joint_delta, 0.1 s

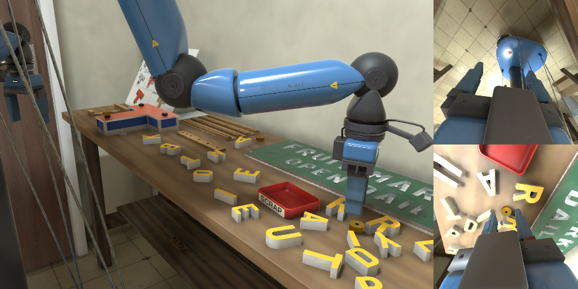R joints 79 14 85 0 -100 -166, 163 -651 52, 0 1 -100, 100 -6 0, 39. L joints 6 -33 139 0 -106 -1, 229 232 106, 0 -1 -100, 10 -99 1, 92. Torso joints 743. Base. Camera -476 -667 360, 87 39 -32, 41 -91 -1

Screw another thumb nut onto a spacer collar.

R502507454500539498500 B500500500
